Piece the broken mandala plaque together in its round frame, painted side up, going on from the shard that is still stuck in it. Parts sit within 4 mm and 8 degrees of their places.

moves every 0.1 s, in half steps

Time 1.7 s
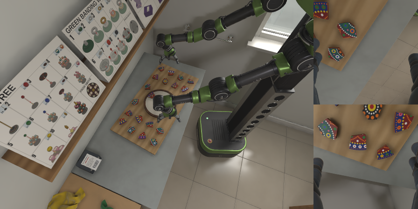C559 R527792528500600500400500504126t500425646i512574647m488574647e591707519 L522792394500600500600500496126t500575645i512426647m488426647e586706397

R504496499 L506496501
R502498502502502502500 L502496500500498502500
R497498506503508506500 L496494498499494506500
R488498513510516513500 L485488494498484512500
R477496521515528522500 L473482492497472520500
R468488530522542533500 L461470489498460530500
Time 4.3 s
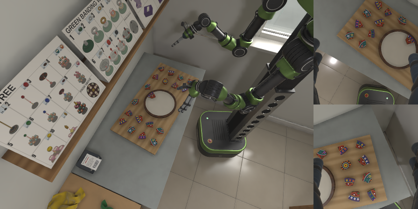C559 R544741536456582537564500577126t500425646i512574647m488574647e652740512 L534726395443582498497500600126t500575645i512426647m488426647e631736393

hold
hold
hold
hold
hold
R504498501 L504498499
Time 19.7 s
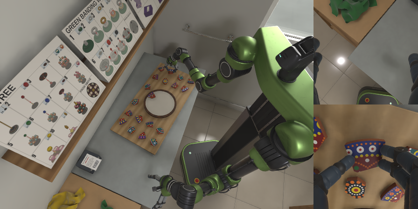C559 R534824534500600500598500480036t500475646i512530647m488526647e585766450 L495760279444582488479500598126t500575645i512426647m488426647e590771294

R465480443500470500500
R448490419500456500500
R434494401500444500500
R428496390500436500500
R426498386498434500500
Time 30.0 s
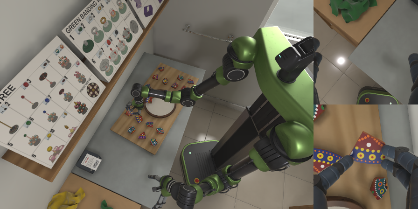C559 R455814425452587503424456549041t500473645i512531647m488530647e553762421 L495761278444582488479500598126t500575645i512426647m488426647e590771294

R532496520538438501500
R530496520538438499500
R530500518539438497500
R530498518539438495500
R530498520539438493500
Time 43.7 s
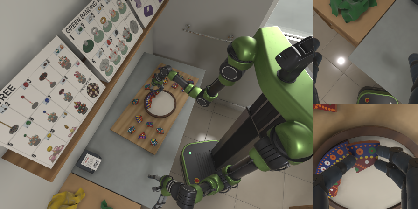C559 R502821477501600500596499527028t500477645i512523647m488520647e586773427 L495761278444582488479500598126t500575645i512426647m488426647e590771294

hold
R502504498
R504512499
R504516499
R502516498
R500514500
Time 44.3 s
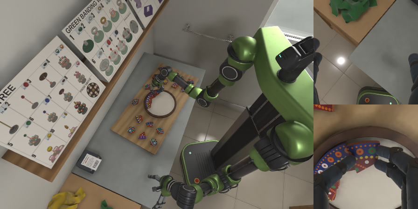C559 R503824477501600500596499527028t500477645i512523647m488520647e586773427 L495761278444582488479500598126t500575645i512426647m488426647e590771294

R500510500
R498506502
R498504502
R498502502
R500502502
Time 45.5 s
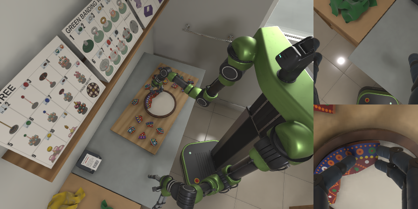C559 R502825477501600500596499527030t500476645i512524647m488522647e586773427 L495761278444582488479500598126t500575645i512426647m488426647e590771294

R511478507500502500500t500482500i500518500m500520500
R522480517
R544486534500504500500t500495500
R566492551500506500500i500502500
R595498573500510500500
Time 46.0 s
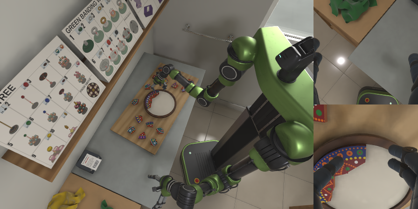C559 R508822482500600500597499525066t500458645i512541647m488541647e587773427 L495761278444582488479500598126t500575645i512426647m488426647e590771294

R617498590500512500500
R632500600500514500500
R636500604500514500500
R638502605500514498500
R634504604500514498500
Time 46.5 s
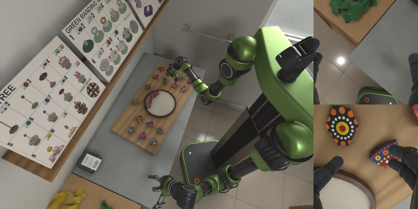C559 R534822504500600500599500515067t500457645i512541647m488541647e592773431 L495761278444582488479500598126t500575645i512426647m488426647e590771294

R617508592500512498500
R597510575500510498500
R570512551
R546508534502504498500
R524504517
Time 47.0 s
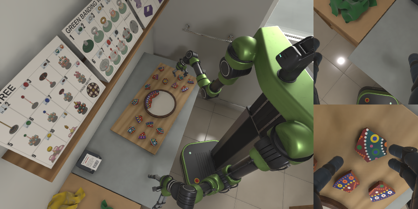C559 R554824520500600500600500508067t500457645i512541647m488541647e594772438 L495760279444582488479500598126t500575645i512426647m488426647e590771294

hold
hold
hold
R502512498t500504500i500496500m500496500
R502524498t500505500i500495500m500495500
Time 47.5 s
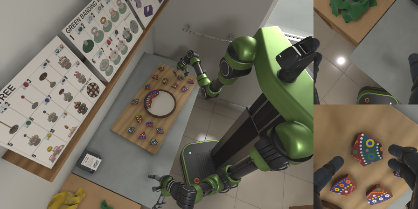C559 R555825521501600500600499508064t500459645i512540647m488540647e594771439 L495761279444582488479500598126t500575645i512426647m488426647e590771294

R502528498t500505500i500495500m500495500
R502522500t500505500i500495500m500495500
R502512500t500505500i500495500m500495500
R502506500t500505500i500495500m500495500
Rt500505500i500495500m500495500
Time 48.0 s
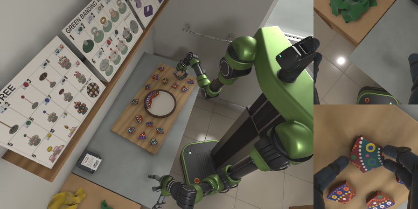C559 R555829521501600500600499508051t500466645i512533647m488534647e594771439 L495761279444582488479500598126t500575645i512426647m488426647e590771294

Rt500505500i500495500m500495500
Rt500505500i500495500m500495500
Rt500505500i500495500m500495500
Rt500505500i500495500m500495500
Rt500505500i500499500m500499500
Rt500502500
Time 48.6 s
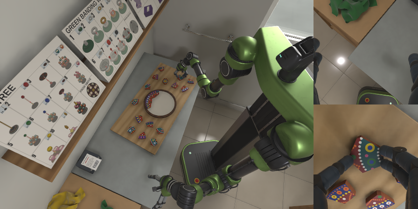C559 R555829521501600500600499508039t500473646i512529647m488530647e594771439 L495761278444582488479500598126t500575645i512426647m488426647e590771294

Rt500503499i500496499m500497499
Rt500506498i500493498m500494498
Rt500509497i500491498m500491498
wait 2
R502492498
R502484498
R502472498
R500466498
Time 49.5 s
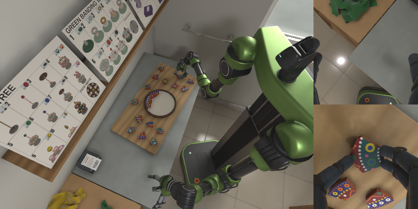C559 R555827521501600500600499508039t500473645i512528647m488529647e594772439 L495761279444582488479500598126t500575645i512426647m488426647e590771294

R495462491
R488466482500498500500
R472472464500496500500
R459480444500494500500
R440490422498490500500
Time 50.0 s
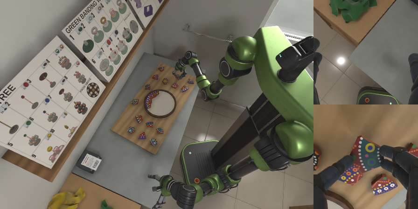C559 R550821514501600501599499510039t500473645i512528647m488529647e594772435 L495760279444582488479500598126t500575645i512426647m488426647e590771294

R426494404500486502500
R415498392500484502500
R414498388500482502500
R412498388498482500500
R413498390498482500500
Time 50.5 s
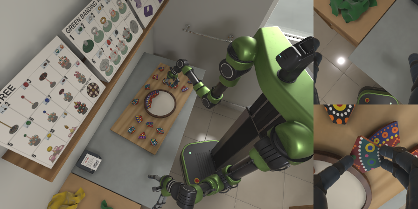C559 R533820493501600501598499522039t500473645i512528647m488529647e595774424 L495761278444582488479500598126t500575645i512426647m488426647e590771294

R413500390500480502500
R413500390500480502500
R413498390500480502500
R412498390498480502500
R412498390498480502500
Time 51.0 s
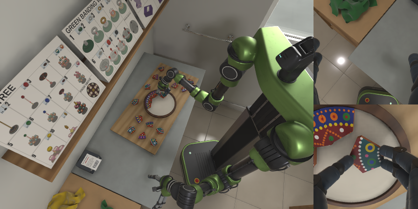C559 R512821466501600501593499537039t500473645i512528647m488529647e596775419 L495761278444582488479500598126t500575645i512426647m488426647e590771294

R413500392498482502500
R424500405500484502500
R438502421500488502500
R457502446498492502500
R474502464498494502500
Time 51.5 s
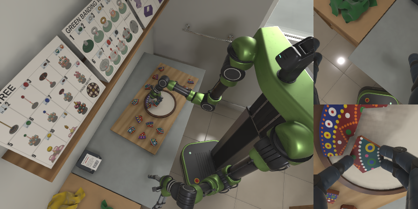C559 R498821448501600501589499546039t500473645i512528647m488529647e591774419 L495761278444582488479500598126t500575645i512426647m488426647e590771294

R488500482
hold
hold
R500498500
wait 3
R502504498
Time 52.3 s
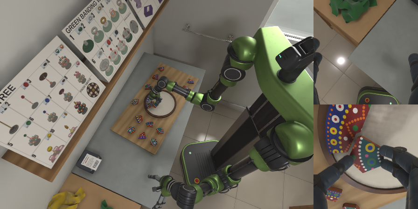C559 R497821446500600500588500547039t500473645i512528647m488529647e591774419 L495761278444582488479500598126t500575645i512426647m488426647e590771294

R500508498
R500514498
R500514500
R502514500
R500510502
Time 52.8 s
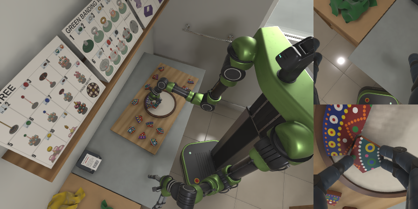C559 R497825446501600500588500547039t500473645i512528647m488529647e591774419 L495761278444582488479500598126t500575645i512426647m488426647e590771294

R500508502
R498504502
hold
R500502500
R502500500
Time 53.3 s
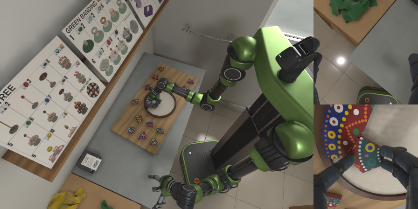C559 R496826446500600500588500547039t500473645i512528647m488529647e590774419 L495761278444582488479500598126t500575645i512426647m488426647e590771294

hold
hold
R502496500t500509498m500492499
R502494500t500503499i500497499m500497499
R502488500t500491500i500507500m500506500
R500482498t500484501i500514500m500513500
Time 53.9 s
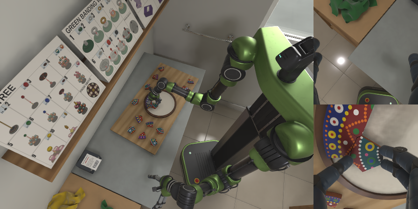C559 R496825446500600500588500547044t500470645i512530647m488531647e590774419 L495761278444582488479500598126t500575645i512426647m488426647e590771294

R495480491t500483500i500515500m500514500
R484480480t500490500
R465486459500498500500
R446492436500496500500
R423496409500494500500
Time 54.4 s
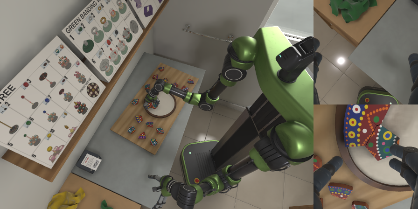C559 R489822438501600500587499549069t500457646i512543647m488543647e587774420 L495761278444582488479500598126t500575645i512426647m488426647e590771294

R406498389
R393498375
R390498371
R390500369
R392502373500502502500
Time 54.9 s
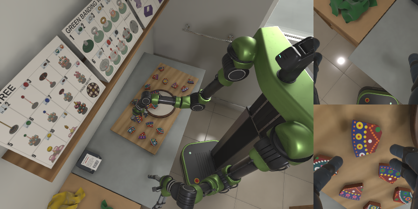C559 R466822411501600501587499550070t500456646i512543647m488543647e570770417 L495761278444582488479500598126t500575645i512426647m488426647e590771294

R406508387500504502500
R423510407500506502500
R448510435
R465506459
R482504480
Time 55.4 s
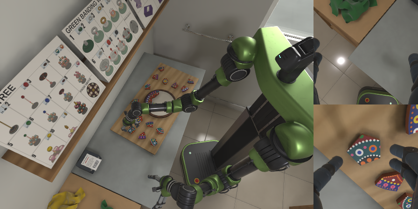C559 R452824394501600501588499547070t500456646i512543647m488543647e554762410 L495761278444582488479500598126t500575645i512426647m488426647e590771294

hold
hold
hold
R502512502t500504500i500496500m500496500
R502522502t500505500i500495500m500495500
R501526504t500505500m500495500
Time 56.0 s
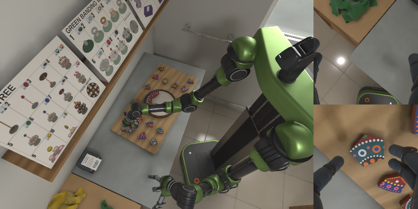C559 R452826393501600501588499547064t500459646i512541647m488541647e553762410 L495761278444582488479500598126t500575645i512426647m488426647e590771294

R502522502t500505500i500495500m500495500
Rt500505500i500495500m500495500
R502506500t500505500i500495500m500495500
Rt500505500i500495500m500495500
Rt500505500i500495500m500495500
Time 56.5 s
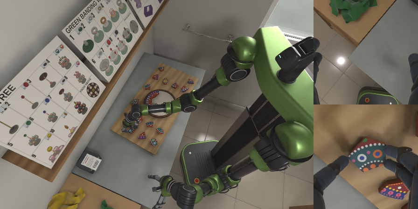C559 R452830394501600501588499547051t500466646i512534647m488534647e552761410 L495761278444582488479500598126t500575645i512426647m488426647e590771294

Rt500505500i500495500m500495500
Rt500505500i500494500m500495500
Rt500505500i500494500m500499500
Rt500505500i500499500
Rt500505500
Rt500503499i500496499m500497499
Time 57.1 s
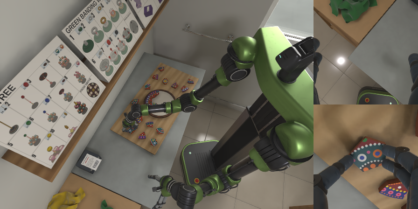C559 R452829394500600501588499547042t500473646i512532647m488532647e552761410 L495761278444582488479500598126t500575645i512426647m488426647e590771294

Rt500505498i500493498m500494499
Rt500508497i500490498m500491498
Rt500509497
hold
R502492500
R502484500
R502474500
R504466502
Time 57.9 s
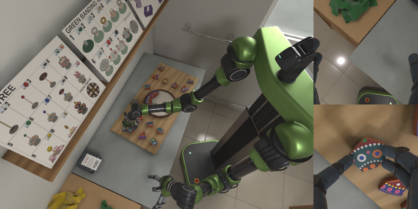C559 R452827394501600501588499547042t500472645i512531647m488531647e553762410 L495761278444582488479500598126t500575645i512426647m488426647e590771294

R509462509
R516464518500496500500
R528472536500492500500
R541482554500488500500
R560490578498484500500
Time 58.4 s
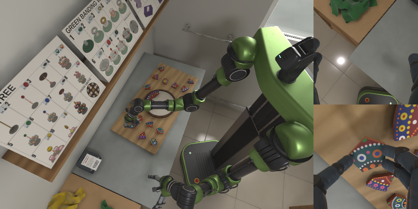C559 R457821400500600501586499552042t500472645i512531647m488531647e557764412 L495761278444582488479500598126t500575645i512426647m488426647e590771294

R574494596500482500500
R583498608500480500500
R587500610500480500500
R587500610500480498500
R587498610500482498500
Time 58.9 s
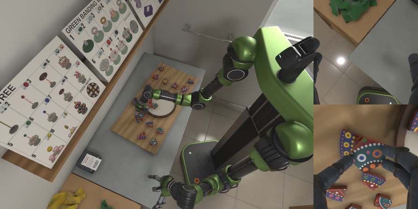C559 R474821424500600500577500564042t500472645i512531647m488531647e571770419 L495761278444582488479500598126t500575645i512426647m488426647e590771294

R585498610500482498500
R584498612500484500500
R584500612500486500500
R585500608500488498500
R574502594500490498500
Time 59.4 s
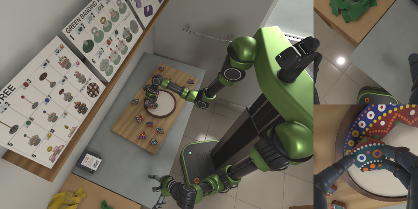C559 R492821449500600500569500572042t500472645i512531647m488531647e581772424 L495761278444582488479500598126t500575645i512426647m488426647e590771294

R562502579502492498500
R543502554
R530502536
R516500518500498498500
hold
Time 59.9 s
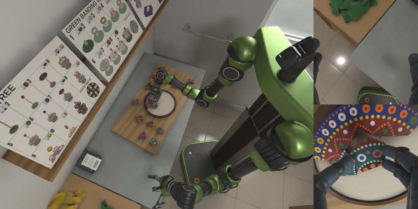C559 R499821459500600500567500574042t500472645i512531647m488531647e584773425 L495761278444582488479500598126t500575645i512426647m488426647e590771294

hold
hold
R502504498
R500510498
R500514498
R500514498
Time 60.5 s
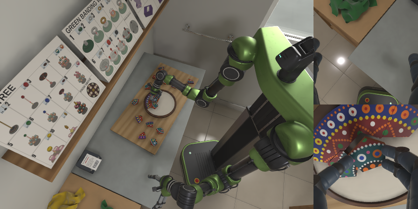C559 R499823459501600500567499574042t500472645i512531647m488531647e583773426 L495761278444582488479500598126t500575645i512426647m488426647e590771294

R498512498
R496510498
R492506497
R492504499
R494504499
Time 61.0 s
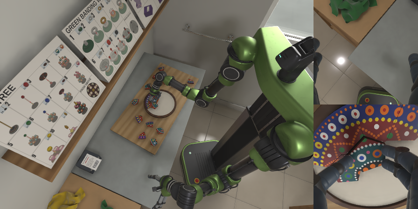C559 R498825458501600500567499574042t500472645i512531647m488531647e583772426 L495761278444582488479500598126t500575645i512426647m488426647e590771294

hold
hold
hold
R500496498t500509498i500491498
R500492498t500505499i500495499m500495499
R502486500t500496500i500501500m500501500
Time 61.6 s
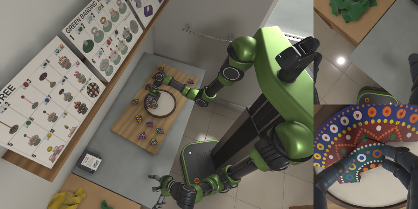C559 R497825458501600500567499574042t500472645i512531647m488531647e582772426 L495761278444582488479500598126t500575645i512426647m488426647e590771294

R502480498t500490500i500505500m500505500
R504480488500502502500t500489500i500506500m500506500
R506482472500506500500
R509488447500512500500t500497500
R513492419500518500500
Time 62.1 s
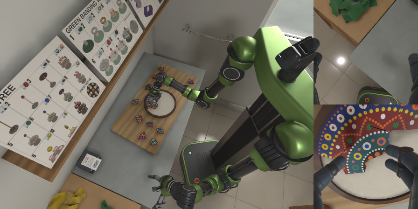C559 R498822453501600501570499571058t500462645i512537647m488537647e584773424 L495761279444582488479500598126t500575645i512426647m488426647e590771294

R517496383500522500500
R521498355500526500500
R525498340500528500500
R525500336500528502500
R523502336498526502500
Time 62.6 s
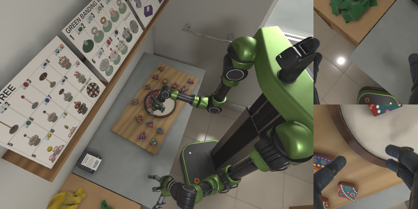C559 R502822424501600501582498558058t500462645i512537647m488537647e600775415 L495761278444582488479500598126t500575645i512426647m488426647e590771294

R523506340498524502500
R521508357498520502500
R517512381498516502500
R513512417498512502500
R509510447
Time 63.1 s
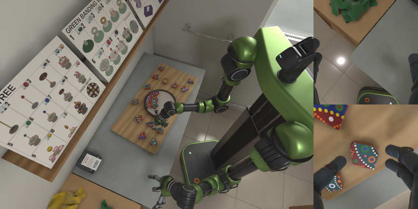C559 R507824394500600501590500545058t500462645i512537647m488537647e608775416 L495761278444582488479500598126t500575645i512426647m488426647e590771294

R505506474498504500500
R503502490
hold
hold
hold
R500512500t500505500i500495500m500495500
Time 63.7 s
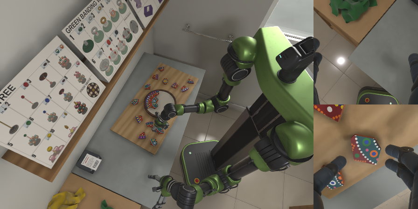C559 R507825392500600500590500544058t500462645i512537647m488537647e608775416 L495761278444582488479500598126t500575645i512426647m488426647e590771294

R500522502
R500528502t500505500i500495500m500495500
R502522502t500505500i500494500m500495500
R502514500t500505500i500494500m500495500
Rt500505500i500494500m500495500
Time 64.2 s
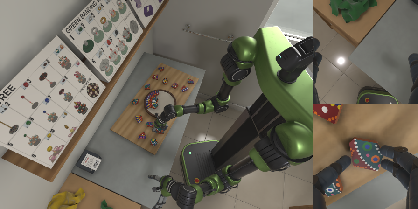C559 R507829392501600500590500544042t500470645i512528647m488529647e608775416 L495761278444582488479500598126t500575645i512426647m488426647e590771294

R502502500t500505500i500494500m500495500
Rt500505500i500494500m500495500
Rt500505500i500494499m500495500
Rt500505500i500499499m500495500
Rt500505500m500495500
